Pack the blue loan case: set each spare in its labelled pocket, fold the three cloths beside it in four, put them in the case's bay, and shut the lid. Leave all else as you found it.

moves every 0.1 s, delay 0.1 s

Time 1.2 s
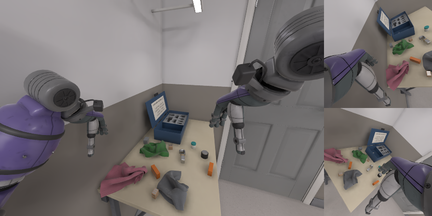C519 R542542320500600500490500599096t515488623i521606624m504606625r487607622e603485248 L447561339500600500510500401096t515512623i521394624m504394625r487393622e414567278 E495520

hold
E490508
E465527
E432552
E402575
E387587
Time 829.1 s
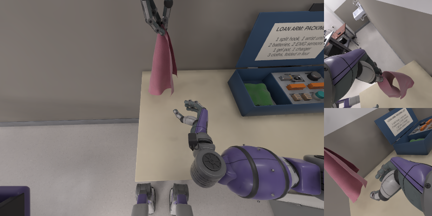C559 R520599308443543571578500563040t515519625i521574626m504574626r487575622e600581251 L501545343514599501599486504000t516459626i523449626m505451626r487453622e461488297 E500560

hold
hold
hold
hold
hold
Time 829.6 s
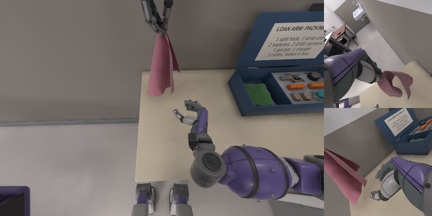C559 R520599308443543571578500563040t515519625i521574626m504574626r487575622e600581251 L501545343514599501599486504000t516459626i523449626m505451626r487453622e461488297 E500560

hold
hold
hold
hold
hold
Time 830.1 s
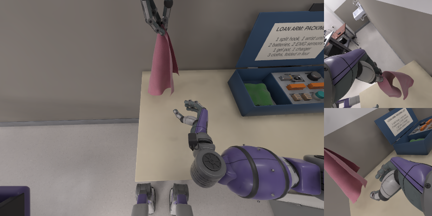C559 R520599308443543571578500563040t515519625i521574626m504574626r487575622e600581251 L501545343514599501599486504000t516459626i523449626m505451626r487453622e461488297 E500560

hold
hold
hold
hold
hold
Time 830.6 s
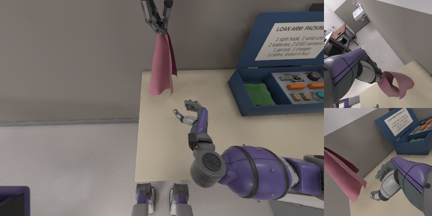C559 R520599308443543571578500563040t515519625i521574626m504574626r487575622e600581251 L501545343514599501599486504000t516459626i523449626m505451626r487453622e461488297 E500560

hold
hold
hold
hold
hold
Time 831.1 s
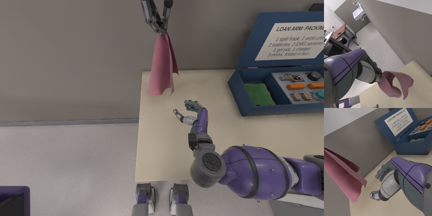C559 R520599308443543571578500563040t515519625i521574626m504574626r487575622e600581251 L501545343514599501599486504000t516459626i523449626m505451626r487453622e461488297 E500560

hold
hold
hold
hold
hold
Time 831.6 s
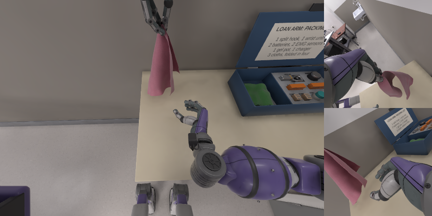C559 R520599308443543571578500563040t515519625i521574626m504574626r487575622e600581251 L501545343514599501599486504000t516459626i523449626m505451626r487453622e461488297 E500560

hold
hold
hold
hold
hold
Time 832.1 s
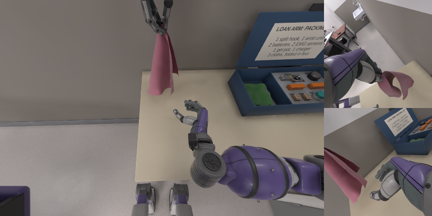C559 R520599308443543571578500563040t515519625i521574626m504574626r487575622e600581251 L501545343514599501599486504000t516459626i523449626m505451626r487453622e461488297 E500560

hold
hold
hold
hold
hold
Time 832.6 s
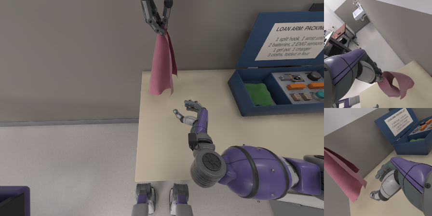C559 R520599308443543571578500563040t515519625i521574626m504574626r487575622e600581251 L501545343514599501599486504000t516459626i523449626m505451626r487453622e461488297 E500560

hold
hold
hold
hold
hold
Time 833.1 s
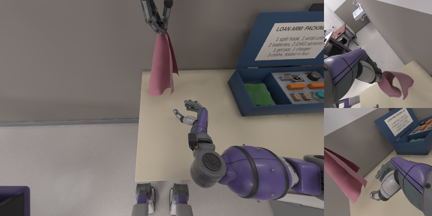C559 R520599308443543571578500563040t515519625i521574626m504574626r487575622e600581251 L501545343514599501599486504000t516459626i523449626m505451626r487453622e461488297 E500560

hold
hold
hold
hold
hold
hold
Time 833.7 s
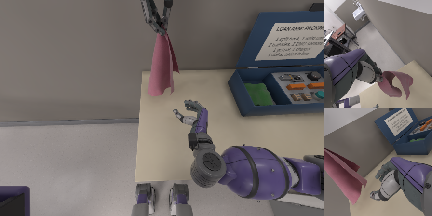C559 R520599308443543571578500563040t515519625i521574626m504574626r487575622e600581251 L501545343514599501599486504000t516459626i523449626m505451626r487453622e461488297 E500560

hold
hold
hold
hold
hold
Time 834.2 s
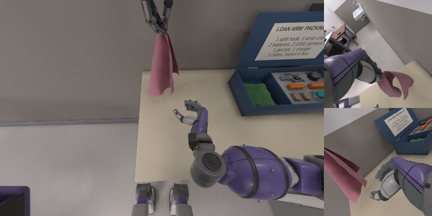C559 R520599308443543571578500563040t515519625i521574626m504574626r487575622e600581251 L501545343514599501599486504000t516459626i523449626m505451626r487453622e461488297 E500560

hold
hold
hold
hold
hold
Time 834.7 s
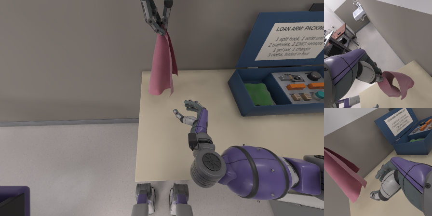C559 R520599308443543571578500563040t515519625i521574626m504574626r487575622e600581251 L501545343514599501599486504000t516459626i523449626m505451626r487453622e461488297 E500560

hold
R502497503t500505500i500497500m500496500r500497500
R503494507501500501500t500505499i500498499m500499499r500494500
R504491510t500510498i500495499m500497499
R505489513501499501500t500503500i500496500m500497500
R505488515501499501500t500505499m500498500
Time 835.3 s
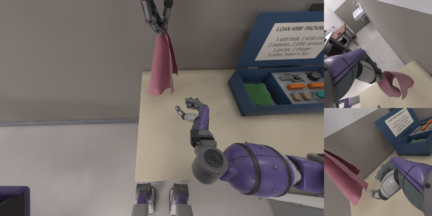C559 R521596311443541571578500563029t515526624i521570625m504571625r487569622e602578253 L501545343514599501599486504000t516459626i523449626m505451626r487453622e461488297 E500560

R504488516501499501500t500509498i500495499m500496499
R503489517501499501500t499500500i500499500m500499500
R503490517501499501500t499496501i500501500e504491510
R502492518502499501500i500502501
R501495518e500498504
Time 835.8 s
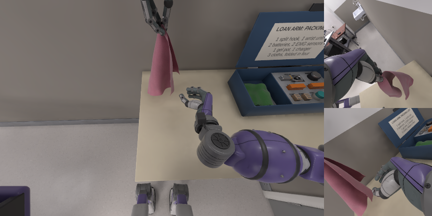C559 R523590320441539570577500564025t515528624i521568625m504569625r487569622e604574257 L501545342514599501599486504000t516459626i523449626m505451626r487453622e461488297 E500560

R500497518e497503500
R498499518
R496500518
R494499519
R493499520
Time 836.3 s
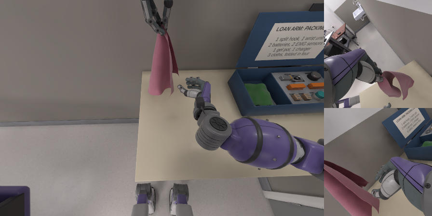C559 R522589330440538571576500565027t514526624i521568626m504569625r487569622e601575260 L501545343514599501599486504000t516459626i523449626m505451626r487453622e461488297 E500560

R492499520
R492500519
R492499519e491500513
R493500517e493498512
R494501515e493499510
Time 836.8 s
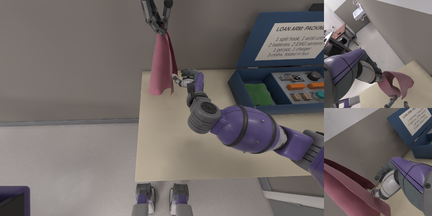C559 R518588341440538571576500565027t514526624i521568626m504569625r487569622e596576266 L501545343514599501599486504000t516459626i523449626m505451626r487453622e461488297 E500560

R495502512
R497501509
R499500505
hold
hold
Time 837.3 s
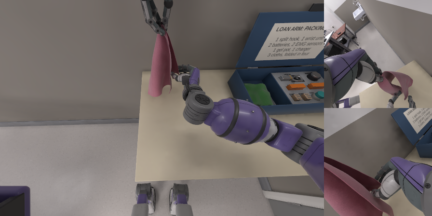C559 R516589346440538571576500565027t514526624i521568626m504569625r487569622e594577268 L501545343514599501599486504000t516459626i523449626m505451626r487453622e461489297 E500560

hold
hold
hold
hold
hold
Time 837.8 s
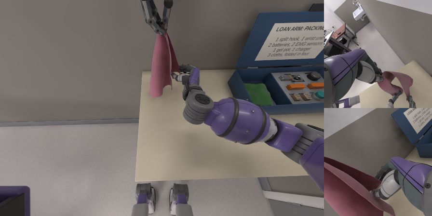C559 R516589346440538571576500565027t514526624i521568626m504569625r487569622e594577268 L501545343514599501599486504000t516459626i523449626m505451626r487453622e461488297 E500560

hold
hold
hold
hold
hold
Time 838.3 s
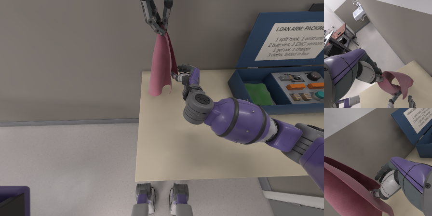C559 R516589346440538571576500565027t514526624i521568626m504569625r487569622e594577268 L501545343514599501599486504000t516459626i523449626m505451626r487453622e461488297 E500560

R500501503t501504500i500495500m500496500r500495500
R500501505t501505500m500495500e499504498
R500501505i500494500m500495500r500495500e497507496
R500502504t500504500i500494500m500495500r500495500e497506495
Rt500503500i500494500m500495500r500495500e498503497
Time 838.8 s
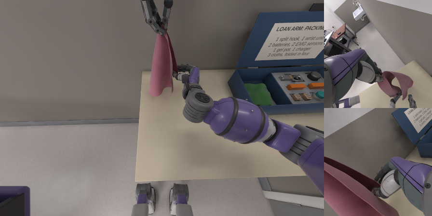C559 R516589347440538571576500565017t515530624i521563626m504564625r487563622e592578267 L501545342514599501599486504000t516459626i523449626m505451626r487453622e461488297 E500560

Rt500503500i500494500m500495500r500495500
Rt500504500i500494500m500495500r500495500
Rt500504500i500494500m500495500r500495500
Rt500504500i500493499m500495500r500495500
Rt500504500i500493499m500495500r500495500
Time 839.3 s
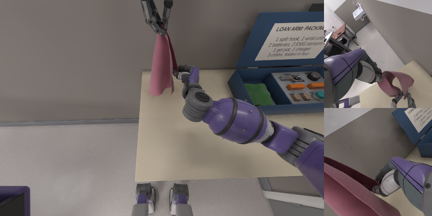C559 R516590348440538571576500565004t515536624i521554626m504556625r487555622e592579267 L501545343514599501599486504000t516459626i523449626m505451626r487453622e461488297 E500560

Rt500504500i500494499m500495500r500494500
Rt500505500m500495500r500494500
Rt500506500m500495500
Rt500506498i499496498m500499499
Rt501514495i499492497m500497498
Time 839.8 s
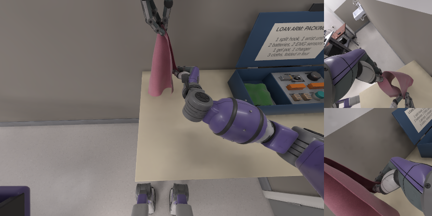C559 R516590348440538571576500565000t514537626i522550625m504549626r487548622e592579267 L501545343514599501599486504000t516459626i523449626m505451626r487453622e461488297 E500560

Rt502521492i498488495m500495497
Rt503523492i498488495
Rt503522492
hold
hold
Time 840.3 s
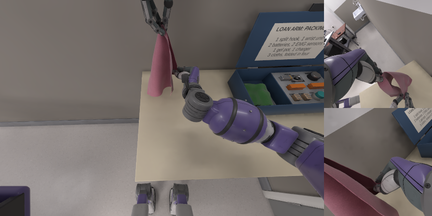C559 R516590348440538571576500565000t512538625i518549625m504547624r487547622e592579267 L501545343514599501599486504000t516459626i523449626m505451626r487453622e461488297 E500560

hold
hold
hold
hold
hold
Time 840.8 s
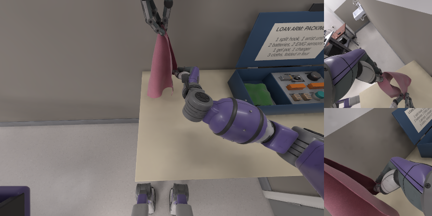C559 R516590348440538571576500565000t512538625i518549625m504547624r487547622e592579267 L501545343514599501599486504000t516459626i523449626m505451626r487453622e461488297 E500560

hold
hold
hold
hold
hold
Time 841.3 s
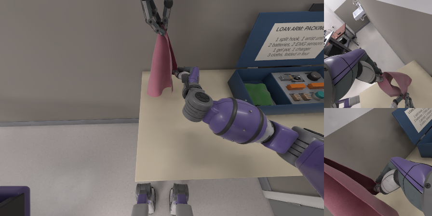C559 R516590348440538571576500565000t512538625i518549625m504547624r487547622e592579267 L501545343514599501599486504000t516459626i523449626m505451626r487453622e461488297 E500560

hold
hold
hold
hold
hold
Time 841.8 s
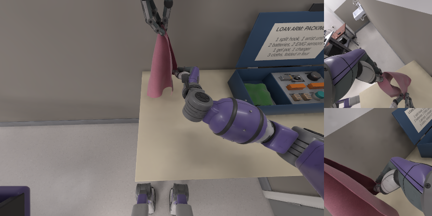C559 R516590348440538571576500565000t512538625i518549625m504547624r487547622e592579267 L501545343514599501599486504000t516459626i523449626m505451626r487453622e461488297 E500560

hold
hold
hold
hold
hold
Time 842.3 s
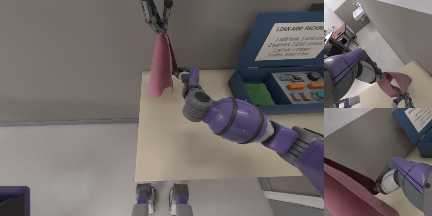C559 R516590348440538571576500565000t512538625i518549625m504547624r487547622e592579267 L501545343514599501599486504000t516459626i523449626m505451626r487453622e461488297 E500560

hold
hold
hold
hold
hold
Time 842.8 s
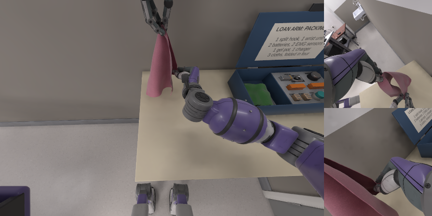C559 R516590348440538571576500565000t512538625i518549625m504547624r487547622e592579267 L501545343514599501599486504000t516459626i523449626m505451626r487453622e461488297 E500560

hold
hold
hold
hold
hold
R501499500500499499500 L499500500500502500500
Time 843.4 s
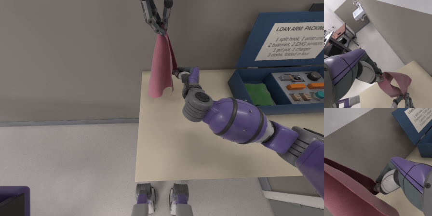C559 R516590348440538571576500565000t512538625i518549625m504547624r487547622e592579267 L501545343514599501599486504000t516459626i523449626m505451626r487453622e461488297 E500560

R503497499499498498500 L498500499500505501500
R504496499498496496500 L496500498501507502500
R505495498497496494500 L495500498501509502500
R505494498497495494500 L494500498501510502500
R506493498497495494500 L494501498501511502500
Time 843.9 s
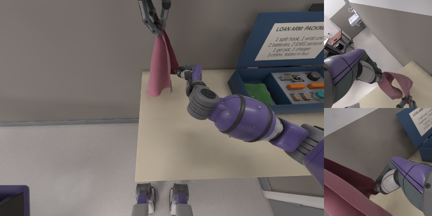C559 R518588347439545565572497569000t512538625i518549625m504547624r487547622e596575268 L498545342511599500599489490000t515459626i523449626m505451626r487453622e458487296 E500560

R506493498496495493500 L494501498501511502500
R506493498496495493500 L495501497501511503500
R505493497496495493500 L494501497501512503500
R505493497496495493500 L494501497501512502500t502479492
R505493497497495493500 L494501498501511502500
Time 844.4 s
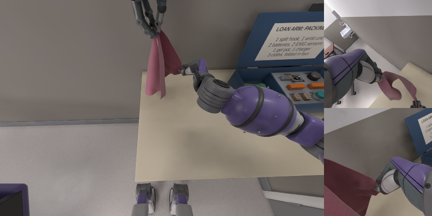C559 R521584345440557556565493576000t512538625i518549625m503547624r487547622e602568269 L495546340507600500595494469000t515459625i523450626m505451626r487453622e452484295 E500560

R505493498497494493500 L494502498501511502500
R505494498496495493500 L494502497500511503500
R504493497496495493500e508484505 L494501497501512503500e491494495
R503493497496495493500 L495502497501512502500
R503493497496495493500 L494502497501512502500
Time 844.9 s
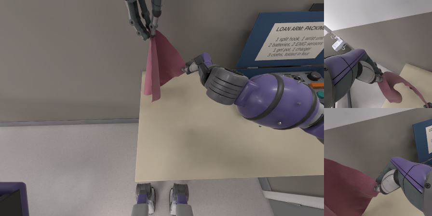C559 R523581343443568546556490582000t512538625i518549625m503547624r487547622e606560271 L492546339502600501586498449000t515459625i523450626m505451626r487453622e447482293 E500560

R502493497497495494500 L494502498501511503500
R502492497497495494500 L494502498501511503500
R502492497496495493500 L494503497501511502500
R501492497496494493500 L494503497501511502500
R501493497497494492500 L494503497501512502500
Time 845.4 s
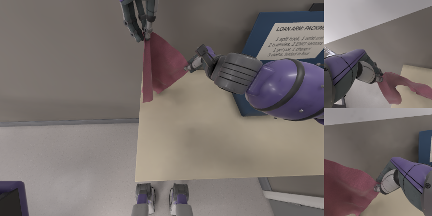C559 R525577341448577537546489588000t512538625i518549625m503547624r487547622e607555273 L489548338498600503574503433000t514459625i523450626m505450626r487453622e441481292 E500560

R501493496499495491500 L494503497502512501500
R500493496499495490500 L494504496502511501500
R499492496499495490500 L493505496502511501500e481508500
R500492496499494490500 L493505497502512501500e480511501
R500493496499494491500 L494506497502512501500e483506498
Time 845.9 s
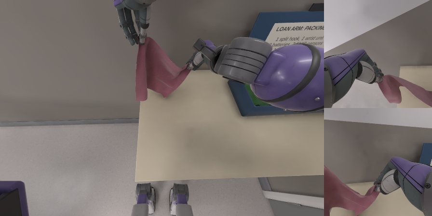C559 R525574339459586531535484592000t512538625i518549625m503547624r487547622e607550277 L485550336497600507557507418000t514459625i523451625m505450626r487453622e431484291 E500560

R500493496499495490500 L494506497503512501500
R499492496499495490500 L494507497503511501500
R499492496499495490500 L493507497502511501500
R500492496499495490500e497488508 L493508497502512501500
R500493496499495491500 L494508496502512501500e482512498
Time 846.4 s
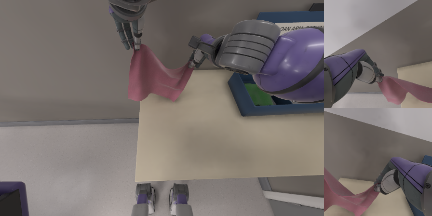C559 R526570337473593526523480595000t512538625i518549625m503548624r487547622e605545281 L482554334497599512538512408000t513459625i522451625m505450626r487453622e423486289 E500560

R499492495499494491500 L494509496502511501500e479516499
R499493495499494491500 L494509497503511501500e480515498
R499492495499495490500 L493509497503511501500e481511495
R499492495499495490500 L493510497502511501500e482510494
R499492495499495490500 L494510497502511501500e482508493
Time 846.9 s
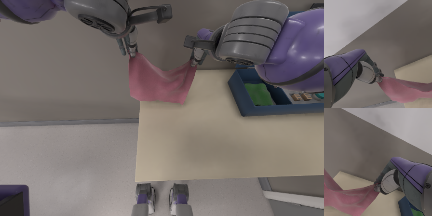C559 R526566334487597523510479597000t511538625i518549625m503548624r487547622e603540285 L478559333498598517518517403000t513459625i522451625m505449626r487453622e413493287 E500560

R499493496499495491500 L494509497502511500500
R499494496499495492500 L494509497502510500500
R499495497500496494500 L495507498502508501500
R499496498500497495500 L497505498501506501500
R500498498 L499503499
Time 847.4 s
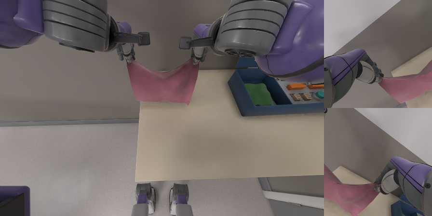C559 R526563332499598521499479598000t511539625i518549625m503548625r487547622e601537287 L476563332500598521502521402000t513459625i522452625m505449626r487453622e405497283 E500560

hold
hold
hold
hold
hold
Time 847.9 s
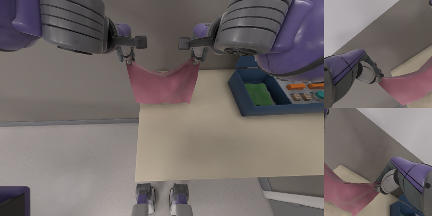C559 R526563332499598521499479598000t511539625i518549625m503548625r487547622e600537288 L476563331500598521501521402000t513459625i522452625m505449626r487453622e405497283 E500560

hold
hold
hold
hold
hold
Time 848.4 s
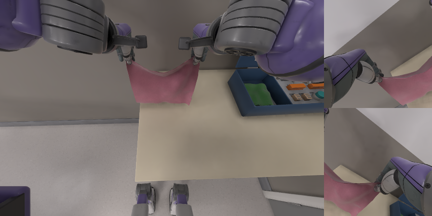C559 R526563332499598521499479598000t511539625i518549625m503548625r487547622e600537288 L476563331500598521501521402000t513459625i522452625m505449626r487453622e405497283 E500560

hold
hold
hold
hold
hold
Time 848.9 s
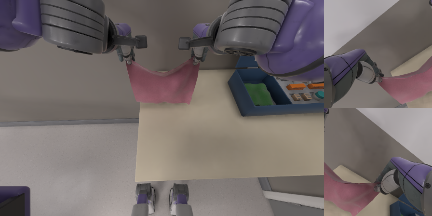C559 R526563332499598521499479598000t511539625i518549625m503548625r487547622e600537288 L476563331500598521501521402000t513459625i522452625m505449626r487453622e405497283 E500560

hold
hold
B498499500
B491497500
B482494500
B472492500
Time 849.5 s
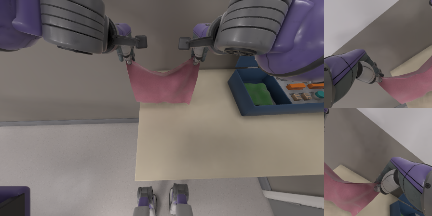C560 R526563331499598521499479598000t511539625i518549625m503548625r487547622e601537285 L476563331500598520501520402000t513459625i522452625m505449626r487453622e406497281 E500560

B464489500
L500499498 B456486500
B449484500
R501499499 B443483500
B438481500
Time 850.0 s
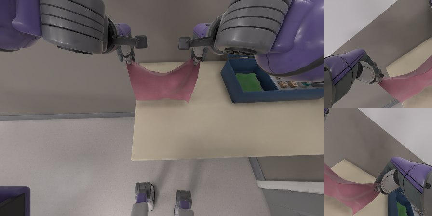C560 R526563332499598521499479598000t511539625i518549625m503548625r487547622e601537284 L476563331500598520501520402000t513459625i522452625m505449626r487453622e406497280 E500560

B435480500
B434479499
B433479499
B434480500
B437481500
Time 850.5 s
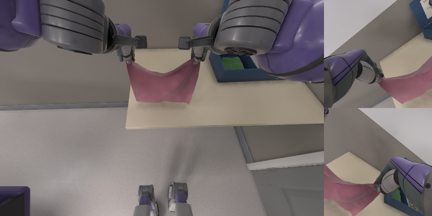C559 R526563332499598521499479598000t511539625i518549625m503548625r487547622e601537284 L476563331500598521501521402000t513459625i522452625m505449626r487453622e406497280 E500560

B440481500
B445482500
B452485500
B459488500
B466490500
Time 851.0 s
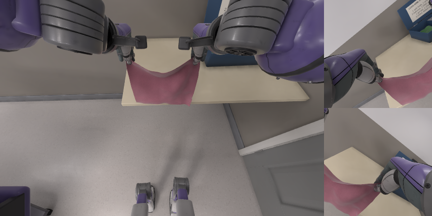C559 R526563332499598521499479598000t511539625i518549625m503548625r487547622e601537286 L476563331500598521501521402000t513459625i522452625m505449626r487453622e405497281 E500560

B476493500
B485495500
hold
hold
hold
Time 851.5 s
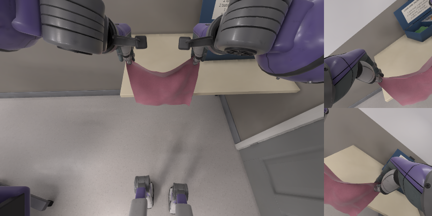C559 R526563332499598521499479598000t511539625i518549625m503548625r487547622e600537288 L476563331500598521501521402000t513459625i522452625m505449626r487453622e405497284 E500560

hold
hold
hold
hold
hold
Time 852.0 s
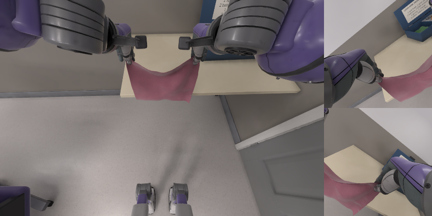C559 R526563332499598521499479598000t511539625i518549625m503548625r487547622e600537288 L476563331500598521501521402000t513459625i522452625m505449626r487453622e405497283 E500560

hold
hold
hold
hold
hold
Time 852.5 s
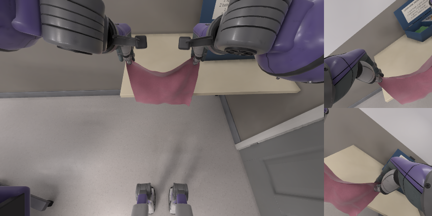C559 R526563332499598521499479598000t511539625i518549625m503548625r487547622e600537288 L476563331500598521501521402000t513459625i522452625m505449626r487453622e405497283 E500560

hold
hold
hold
hold
hold
